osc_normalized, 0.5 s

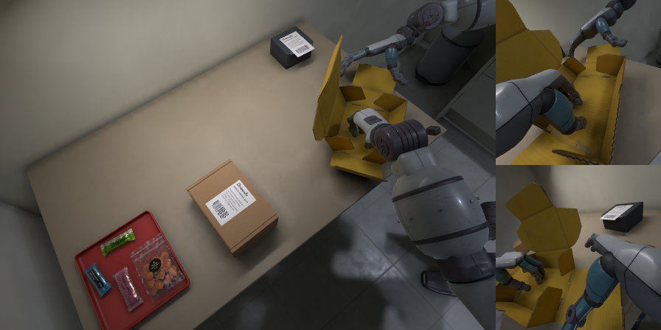R 712 -282 57, -5 81 -58, 100 2 -5, 119, tips 21 -44 130, 30 159 131, 6 160 132. L 696 -76 24, -11 -15 -98, -62 78 -5, 30, tips 22 -33 153, 30 -84 154, 6 -84 154. Base. Camera 867 478 776, 18 -42 -89, -95 -31 -4

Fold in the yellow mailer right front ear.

[0.004, 0.163, -0.057, 0.035, 0.009, 0.076, -1.00, 0.000, 0.000, 0.000, 0.000, 0.000, 0.000, 0.000, 0.000, 0.000, 0.002, 0.004, 0.004, 0.034, 0.029, -0.004, 0.78, 0.002, -0.046, -0.008, -0.001, 0.034, -0.006, 0.002, 0.014, -0.006, 0.000, 0.000, 0.000]
